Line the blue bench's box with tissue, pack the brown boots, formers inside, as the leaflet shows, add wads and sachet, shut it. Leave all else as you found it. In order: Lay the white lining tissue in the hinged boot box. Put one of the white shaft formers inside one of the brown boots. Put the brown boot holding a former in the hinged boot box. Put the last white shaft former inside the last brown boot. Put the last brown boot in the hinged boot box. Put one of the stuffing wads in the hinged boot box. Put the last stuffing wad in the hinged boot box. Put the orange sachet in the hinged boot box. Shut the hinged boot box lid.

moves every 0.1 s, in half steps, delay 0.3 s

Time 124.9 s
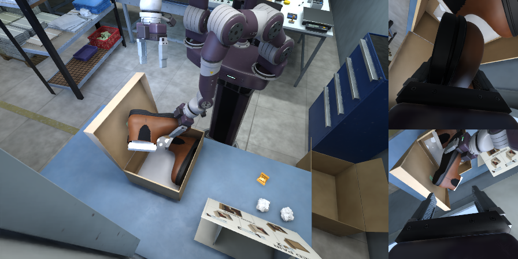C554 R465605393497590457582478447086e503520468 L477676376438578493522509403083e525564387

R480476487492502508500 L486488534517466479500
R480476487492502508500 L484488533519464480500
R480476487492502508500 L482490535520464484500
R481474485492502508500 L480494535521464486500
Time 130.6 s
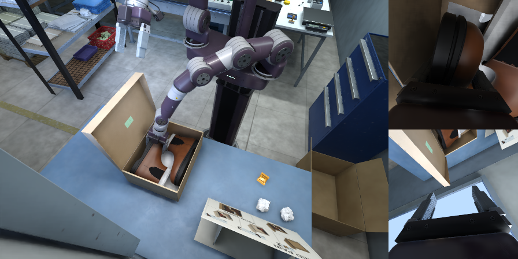C554 R450589384478580444582484446086e503520469 L455723376476596484593518468082e510613397

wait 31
L502498500
L500502500
L500506502498500500500
L502508502
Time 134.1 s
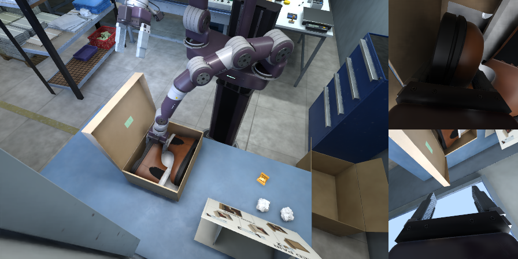C554 R450589384478580444582484446086e503520469 L455723376476596484593518468082e510613398

L503506503
hold
hold
hold
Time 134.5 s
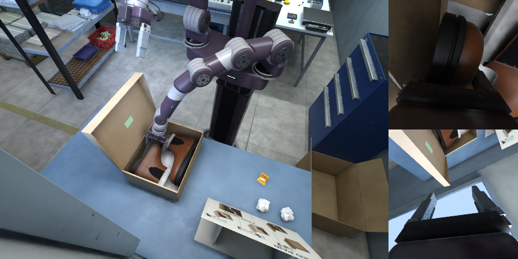C554 R450589385478580444582484446086e503520469 L454724376477596482594516468082e510616399

hold
hold
hold
hold
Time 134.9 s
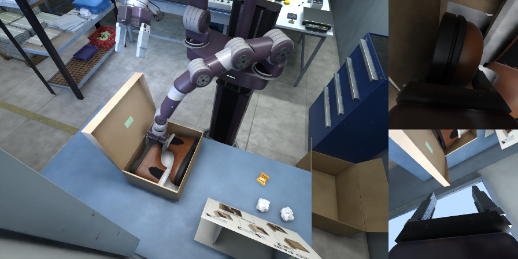C554 R450589385478580444582484446086e503520468 L454725376477596481593516468082e510616399

hold
hold
hold
hold
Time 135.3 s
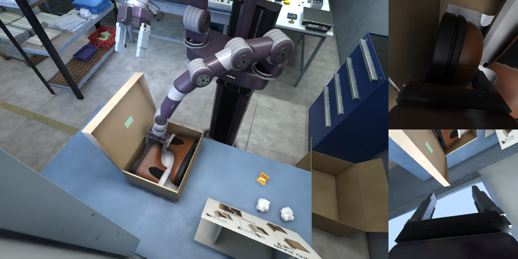C554 R450589385478580444582484446086e503520469 L454725376477596482593516468082e510616399

hold
hold
hold
hold
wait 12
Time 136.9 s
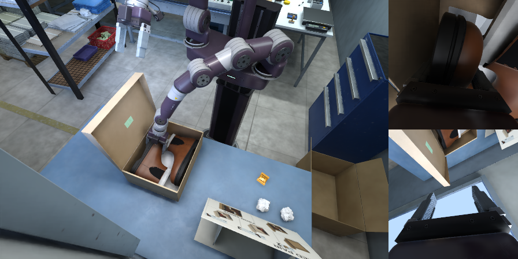C554 R450589385478580444582484446086e503520469 L454725376477596482593516468082e510616399

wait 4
L500496500500500502510
L498496500500500500509
L500496502500500500500
hold
L502496500
L504492501
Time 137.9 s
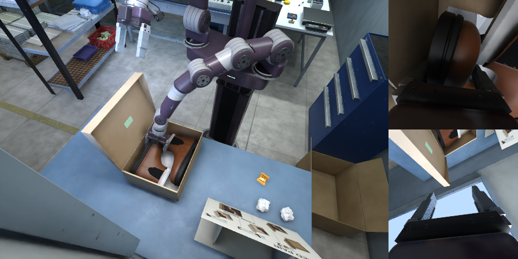C554 R450589384478580444582484446086e503520469 L454725375478596481594515468091e510617399

L504482499
L506472499
L509462498
L511450498
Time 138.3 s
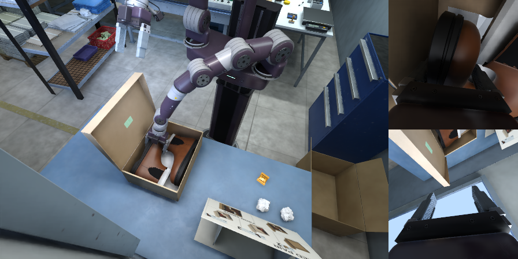C554 R450589384478580444582484446086e503520469 L455724375478596481594515468091e510616399

L513434497
L516420493500500500495
L523418489502498498500
L533424483503496495500
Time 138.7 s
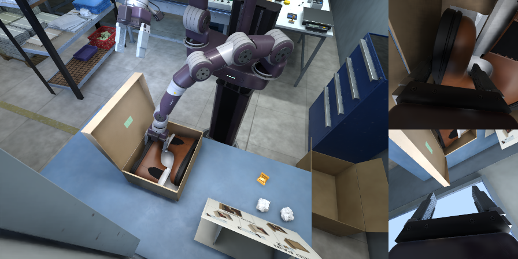C554 R450589385478580444582484446086e503520469 L456715375477595481593516468091e509602398

L554442467506492491500
L576458451511486488500
L593470441513484488500
L601478434512486490500
